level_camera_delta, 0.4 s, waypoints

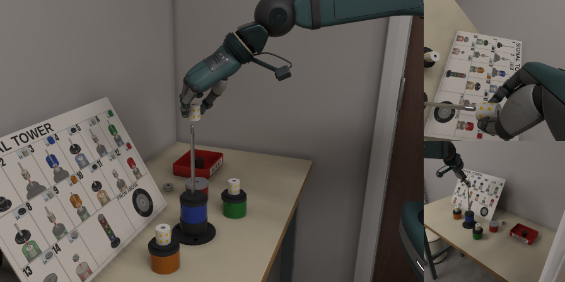R -36 226 804, -32 84 44, -81 0 -58, 11, tips 15 28 124, 15 63 125, 7 45 62. Camera 506, 0 34 94, 100 0 0

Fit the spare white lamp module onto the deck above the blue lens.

R500507498500500500489t502517495i502485495m500500500
